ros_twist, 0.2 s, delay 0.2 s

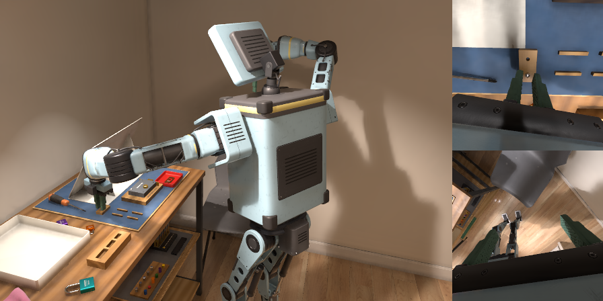R 436 -362 1259, 0 0 -100, 0 -100 0, 110. L 399 557 892, 1 0 -100, -92 -39 -1, 18. Base. Camera -921 972 1728, 71 -58 -40, -62 -79 3

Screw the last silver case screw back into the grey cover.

right_twist: {linear: {x: 0.000, y: 0.000, z: 0.000}, angular: {x: 0.00, y: 0.00, z: 0.00}}
right_gripper: {position: 0.110}
left_twist: {linear: {x: 0.001, y: 0.000, z: -0.003}, angular: {x: 0.00, y: 0.00, z: 0.00}}
left_gripper: {position: 0.018}
cmd_vel: {linear: {x: 0.000, y: 0.000}, angular: {z: 0.00}}
